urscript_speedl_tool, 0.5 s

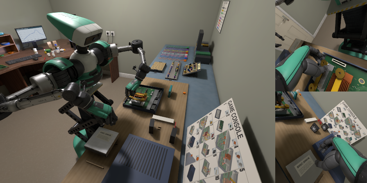R -154 481 458, 0 100 0, 100 0 8, 32, tips 15 23 125, 23 71 126, 6 70 126, -10 40 66, -22 39 60. L -51 567 790, 1 100 -2, 83 0 56, 16, tips 20 -32 124, 25 -66 126, 6 -60 125, -10 -43 56, -22 -42 51. Base. Camera 644, -1 55 83, 100 1 0

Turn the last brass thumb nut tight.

speedl(in_tool([0.000, 0.000, 0.000, 0.00, 0.00, 0.00]), a=5) # right
rq_move(171) # right
set_thumb([0.000, 0.000, 0.000]) # right
set_index([0.000, 0.000, 0.000]) # right
set_middle([0.000, 0.000, 0.000]) # right
set_ring([0.000, 0.000, 0.000]) # right
set_little([0.000, 0.000, 0.000]) # right
speedl(in_tool([0.000, 0.001, -0.019, 0.00, 0.00, 0.01]), a=5) # left
rq_move(170) # left
set_thumb([-0.002, 0.020, 0.001]) # left
set_index([0.000, -0.016, -0.001]) # left
set_middle([0.001, -0.024, 0.001]) # left
set_ring([0.000, 0.004, 0.005]) # left
set_little([0.000, 0.004, 0.004]) # left
set_base([0.000, 0.000, 0.000])
